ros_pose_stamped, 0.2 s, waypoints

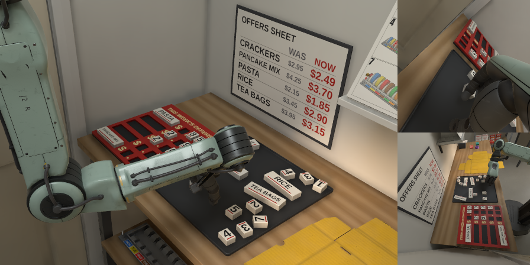R 442 105 57, 22 8 -97, -24 97 3, 24, tips 19 26 148, 20 86 150, 8 52 89, -13 48 79. Camera 100 -685 775, 32 78 -53, 93 -36 2
pose: {position: {x: 0.4417, y: 0.1048, z: 0.0569}, orientation: {x: -0.118, y: 0.986, z: 0.029, w: 0.115}}
gripper: {position: 0.0237}
thumb: {thumb_x: 0.0192, thumb_y: 0.0263, thumb_z: 0.1485}
index: {index_x: 0.0197, index_y: 0.0858, index_z: 0.1496}
middle: {middle_x: 0.0083, middle_y: 0.0525, middle_z: 0.0892}
ring: {ring_x: -0.0135, ring_y: 0.0484, ring_z: 0.0795}

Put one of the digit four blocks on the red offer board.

pose: {position: {x: 0.4454, y: 0.0467, z: 0.0559}, orientation: {x: -0.112, y: 0.986, z: 0.024, w: 0.123}}
gripper: {position: 0.0236}
thumb: {thumb_x: 0.0193, thumb_y: 0.0261, thumb_z: 0.1485}
index: {index_x: 0.0189, index_y: 0.0859, index_z: 0.1495}
middle: {middle_x: 0.0082, middle_y: 0.0524, middle_z: 0.0889}
ring: {ring_x: -0.0134, ring_y: 0.0484, ring_z: 0.0792}
